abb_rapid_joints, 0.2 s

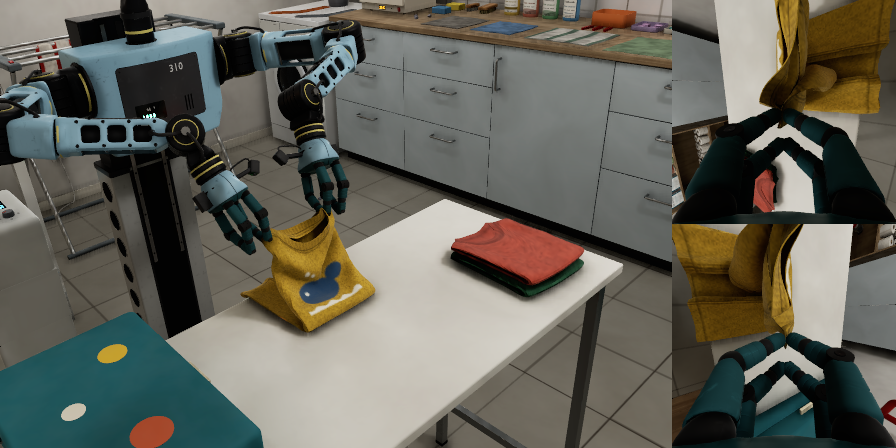R joints 97 39 -101 103 65 -59 70, 585 -91 153, 55 18 -82, 83 0 56, 0, tips 19 -6 130, 19 10 131, -19 5 131, -19 -4 132. L joints 98 38 -102 103 65 -59 71, 585 84 154, 55 -18 -81, -83 0 -56, 0, tips 19 6 130, 19 -10 132, -19 -4 131, -19 4 131. Torso joints 664. Base. Camera 1431 -587 688, -69 55 -47, 65 76 -6
T_ROB_R: MoveAbsJ [96.7,39.0,-100.9,103.1,64.9,-59.3,70.3], vmax, fine, tool0;
T_ROB_R: g_MoveTo 0.0;
T_ROB_R: Set_thumb [18.6,-5.6,129.8];
T_ROB_R: Set_index [18.6,9.8,131.2];
T_ROB_R: Set_middle [-18.6,4.9,131.4];
T_ROB_R: Set_ring [-18.6,-4.0,131.5];
T_ROB_L: MoveAbsJ [98.0,37.6,-102.4,102.6,65.0,-58.6,71.3], vmax, fine, tool0;
T_ROB_L: g_MoveTo 0.0;
T_ROB_L: Set_thumb [19.1,5.5,130.4];
T_ROB_L: Set_index [18.6,-9.7,132.2];
T_ROB_L: Set_middle [-18.6,-4.4,131.2];
T_ROB_L: Set_ring [-18.6,4.5,131.4];
Set_torso [663.8];
Set_base [0.0,0.0,0.0];

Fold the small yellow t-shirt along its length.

T_ROB_R: MoveAbsJ [96.3,40.2,-101.6,106.4,60.6,-59.0,73.7], vmax, fine, tool0;
T_ROB_R: Set_thumb [18.6,24.4,108.8];
T_ROB_R: Set_index [18.6,-34.7,92.6];
T_ROB_R: Set_middle [-18.6,-37.5,90.8];
T_ROB_R: Set_ring [-18.6,38.6,89.8];
T_ROB_L: MoveAbsJ [97.6,38.9,-103.0,106.1,60.7,-58.4,74.8], vmax, fine, tool0;
T_ROB_L: Set_thumb [18.6,-26.1,107.4];
T_ROB_L: Set_index [18.6,36.9,90.5];
T_ROB_L: Set_middle [-18.6,37.7,90.8];
T_ROB_L: Set_ring [-18.6,-38.2,90.6];
Set_base [-0.2,0.1,0.0];
